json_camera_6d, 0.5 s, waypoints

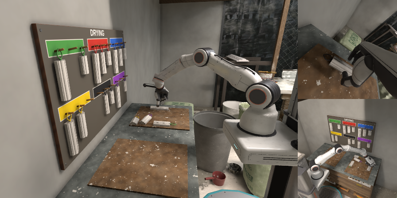R 84 54 1573, 2 95 32, 20 -32 93, 33, tips 22 29 161, 22 104 161, 9 62 106, -14 57 93, -31 55 85. Base. Camera 1382, -1 -95 -32
{"arm": {"position": [0.084, 0.054, 1.573], "rotation": [-0.979, -0.050, 0.197, 0.202, -0.315, 0.927], "gripper": 0.033, "thumb": [0.022, 0.029, 0.161], "index": [0.022, 0.104, 0.161], "middle": [0.009, 0.062, 0.106], "ring": [-0.014, 0.057, 0.093], "little": [-0.031, 0.055, 0.085]}, "base": [0.000, 0.000, 0.000]}

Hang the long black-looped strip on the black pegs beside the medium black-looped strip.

{"arm": {"position": [0.085, 0.084, 1.583], "rotation": [-0.979, -0.052, 0.196, 0.202, -0.316, 0.927], "gripper": 0.033, "thumb": [0.022, 0.029, 0.160], "index": [0.022, 0.104, 0.161], "middle": [0.009, 0.062, 0.106], "ring": [-0.014, 0.058, 0.093], "little": [-0.030, 0.056, 0.084]}, "base": [0.000, 0.000, 0.000]}
